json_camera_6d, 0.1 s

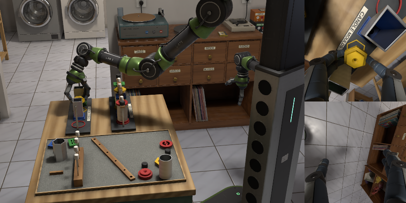R 475 -49 2279, -19 57 80, -34 -80 49, 126, tips 0 -75 146, 12 74 147, -12 74 147. L -358 -14 1903, 3 90 44, -80 29 -53, 47, tips 0 32 145, 12 -31 147, -12 -31 147. Base. Camera 1717, -1 -90 -44
{"right": {"position": [0.475, -0.049, 2.279], "rotation": [-0.920, 0.183, -0.346, -0.343, -0.804, 0.486], "gripper": 0.126, "thumb": [0.000, -0.075, 0.146], "index": [0.012, 0.074, 0.147], "middle": [-0.012, 0.074, 0.147]}, "left": {"position": [-0.358, -0.014, 1.903], "rotation": [0.605, 0.334, -0.722, -0.795, 0.291, -0.531], "gripper": 0.047, "thumb": [0.000, 0.032, 0.145], "index": [0.012, -0.031, 0.147], "middle": [-0.012, -0.031, 0.147]}, "base": [0.000, 0.000, 0.000]}

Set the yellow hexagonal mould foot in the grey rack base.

{"right": {"position": [0.475, -0.049, 2.279], "rotation": [-0.920, 0.184, -0.346, -0.343, -0.804, 0.486], "gripper": 0.126, "thumb": [0.000, -0.075, 0.146], "index": [0.012, 0.074, 0.147], "middle": [-0.012, 0.074, 0.147]}, "left": {"position": [-0.357, 0.010, 1.914], "rotation": [0.601, 0.340, -0.723, -0.798, 0.288, -0.529], "gripper": 0.032, "thumb": [0.000, 0.017, 0.141], "index": [0.012, -0.018, 0.144], "middle": [-0.012, -0.018, 0.144]}, "base": [0.000, 0.000, 0.000]}
